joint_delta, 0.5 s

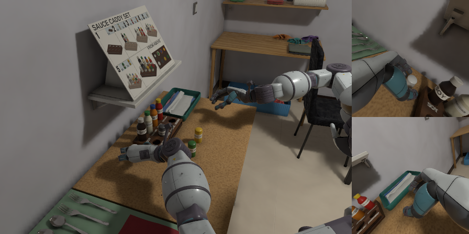R joints 143 89 -111 134 -157 59 -32, 715 -408 95, 74 41 -53, 49 -87 1, 58, tips 21 19 153, 30 97 155, 6 97 154. L joints 115 39 -80 101 23 -60 138, 955 49 59, 56 -62 -55, -74 -67 0, 57, tips 21 -19 153, 30 -97 154, 5 -97 155. Torso joints 258. Base. Camera 487 792 768, 30 -79 -53, -94 -35 0

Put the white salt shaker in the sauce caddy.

R501501501500502500499501t500499500i500500500m500500500 L500491498490492504505499t500499500i500501500m500501500 T499 B500500500
